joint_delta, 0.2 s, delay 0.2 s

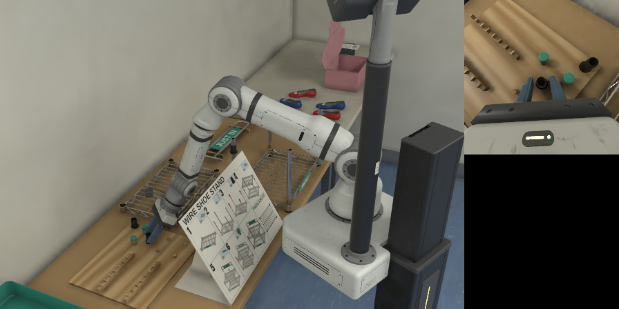R joints -28 64 95 109 25 34, 587 385 31, 21 56 -80, 94 -35 0, 33. Torso joints 592. Base. Camera -720 1080 1196, 67 -54 -51, -65 -76 -3

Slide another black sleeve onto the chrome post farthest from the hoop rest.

R500500500500500500482 B500500500
